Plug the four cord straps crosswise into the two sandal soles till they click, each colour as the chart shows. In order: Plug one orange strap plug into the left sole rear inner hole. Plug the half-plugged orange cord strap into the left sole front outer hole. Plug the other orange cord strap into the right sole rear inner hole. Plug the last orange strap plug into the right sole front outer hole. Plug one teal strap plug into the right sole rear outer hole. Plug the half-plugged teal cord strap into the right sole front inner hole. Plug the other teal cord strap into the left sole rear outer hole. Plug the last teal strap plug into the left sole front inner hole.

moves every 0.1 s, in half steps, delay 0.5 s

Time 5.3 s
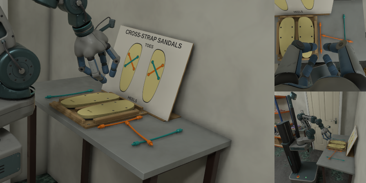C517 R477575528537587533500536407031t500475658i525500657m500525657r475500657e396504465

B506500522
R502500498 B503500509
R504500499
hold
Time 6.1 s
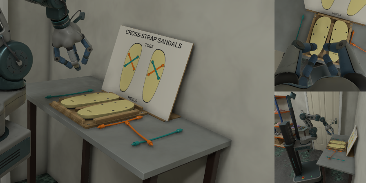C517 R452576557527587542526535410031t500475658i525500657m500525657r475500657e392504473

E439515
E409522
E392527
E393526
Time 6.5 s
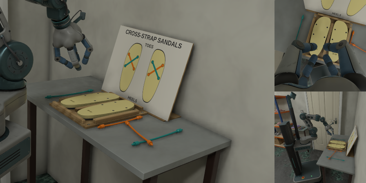C517 R452575557527587542526535410031t500475658i525500657m500525657r475500657e392504473

E414521
E448513
hold
hold
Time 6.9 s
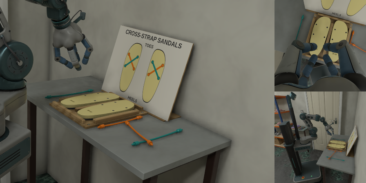C517 R452575557527587542526536410031t500475658i525500657m500525657r475500657e392504473

hold
hold
hold
hold
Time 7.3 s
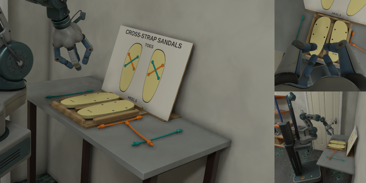C517 R452575557527587542526536410031t500475658i525500657m500525657r475500657e392504473

R518510492499490499500
R535522483498480496500e508498518
R546528480498476496500e495490550
R545526481498476496500e494482571
R543526483500474494500e511482568
R553532475500470494500e542480558
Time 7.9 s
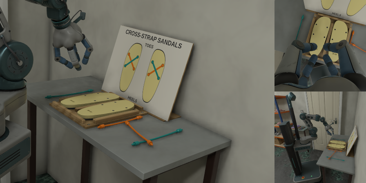C517 R452575557527587542526536410031t500475658i525500657m500525657r475500657e392504473

R572542466503460494500e590476556
R588552461505452494500e643476540
R597556457511448497500e687484510
R595554457519446504500
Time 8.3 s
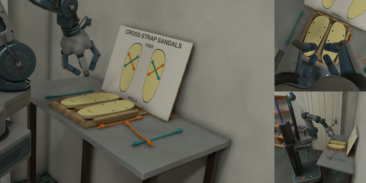C517 R460581553523587544541533415031t500475658i525500657m500525657r475500657e392502482

R590550458529448510500
R585548459536450517500
R578544460542456520500
R568540465540462518500
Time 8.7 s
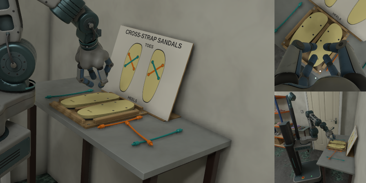C517 R474589547513585551564532430031t500475658i525500657m500525657r475500657e410497493

R550532475533474514500
R531522485524484509500
R513510495513492504500
hold
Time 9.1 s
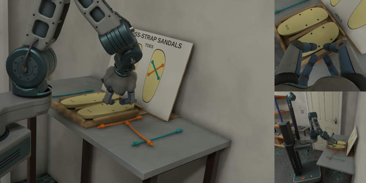C517 R492599539486574566582546465031t500475658i525500657m500525657r475500657e458501485

R499500501
hold
R501500499
R496510504501500501500
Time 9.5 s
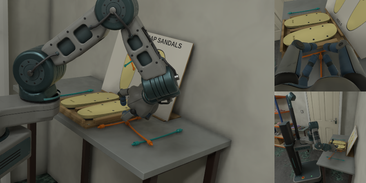C517 R503606533464554576580560495031t500475658i525500657m500525657r475500657e490520472

R490526510504500501500
R489538512506500503500
R492542509
R495534506501502501500
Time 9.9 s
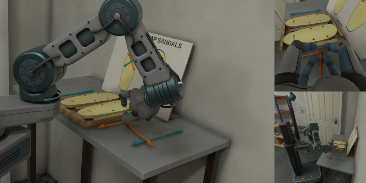C517 R503606533463553576580560498031t500475658i525500657m500525657r475500657e491522471

R496522502
R499514499
R500512500500500500500
hold
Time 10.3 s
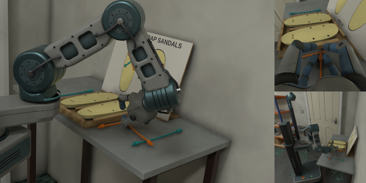C517 R502610535462550578579561499031t500475658i525500657m500525657r475500657e494525471

Rm500503501
R500506500r496500502
Rm500504502
Rm500505502r495500502
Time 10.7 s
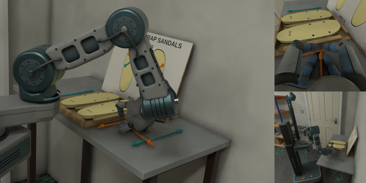C517 R501616535462549579579561499030t500475658i525500657m500524657r476500657e496529471

Rm500506502r494500502
hold
Rm500507503r493500503
Rt500507500i494500500m500494500r506500500
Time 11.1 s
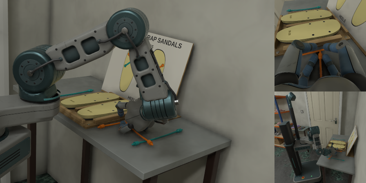C517 R501616535462549579579561499028t500475658i525500657m500522656r478500656e496530471

hold
Ri494500500m500494500r506500500
Rm500494500r506500500
Rm500494500r506500500
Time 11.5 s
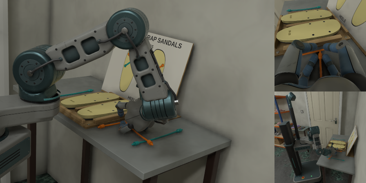C517 R501616535462549579579561499028t500475658i525500657m500522656r478500656e496530471

Rm500494500r506500500
R499502504
hold
hold
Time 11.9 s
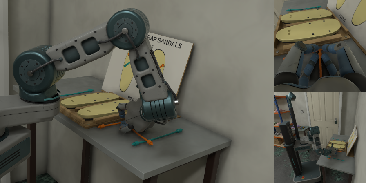C517 R501617535463549579579561499018t500481658i519500657m500519657r481500657e497530471

hold
hold
hold
hold
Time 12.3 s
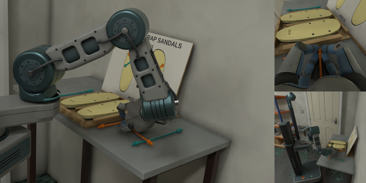C517 R502616535463549579579561499017t500482658i518500657m500518659r482500659e496530471

hold
Rm500493496r507500496
Rm500489495r511500495
R499504501m500487494r513500494
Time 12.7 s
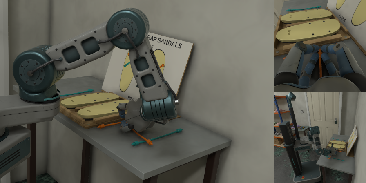C517 R501616535463549579579561499017t500482658i518500657m500518659r482500659e496530471

Rm500486493r514500493
hold
hold
hold
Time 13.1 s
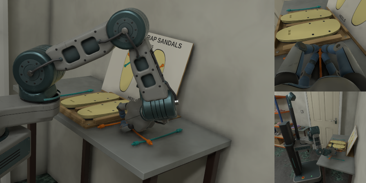C517 R501616535463549579579561499017t500482658i518500657m500518659r482500659e496530471

hold
hold
R500500500
R500498500
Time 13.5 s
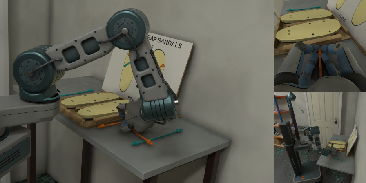C517 R501617535463549579579561499016t500482658i518500657m500517659r483500659e497530471

R500496500
R500494500
R500492500
R500490500
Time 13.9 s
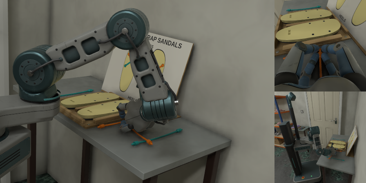C517 R501617535463549579579561499016t500482658i518500657m500517659r483500659e497530471

R500486500
R500478500499500499500
R499460501487500493500
R496446504475498485500
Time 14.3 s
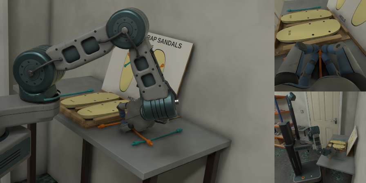C517 R501616535462549578579561499016t500482658i518500657m500517659r483500659e496529471

R484444515472492466500
R471454525475486447500
R459468536482478434500
R453482539487472431500
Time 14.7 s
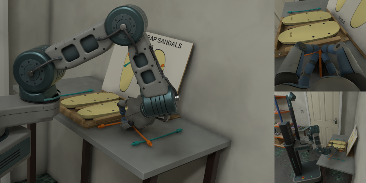C517 R502613535463550578579561499016t500482658i518500657m500517659r483500659e495527471

R455490537486468433500
R455492537485466434500
R452490540483460436500
R451490541482456440500
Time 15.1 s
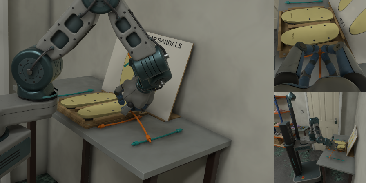C517 R499603538474570567591540494016t500482658i518500657m500517659r483500659e474508481

R449490543482454443500e389494523
R449492543481452444500e396498527
R449496543478450447500e410500526
R452502540475448450500e424500523
